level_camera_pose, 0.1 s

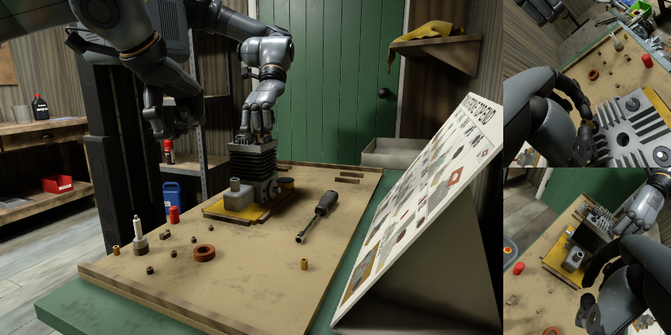R -131 85 511, 0 100 0, 49 0 87, 0, tips 17 34 107, 25 58 109, 6 44 75, -13 40 67. L 10 125 696, 1 100 0, 41 -1 91, 0, tips 17 -36 107, 25 -57 109, 6 -44 65, -13 -41 58. Base. Camera 301, -1 26 96, 100 5 0
R467521378500600500549500587000t500500500i500500500m500500500r500500500 L502531424501600500541499591000t500500500i500500500m500500500r500500500 B500500500

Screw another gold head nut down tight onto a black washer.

Ri500500499m500501500r500500499 L502531423500600501574500567000t501494497i499506497m500499498
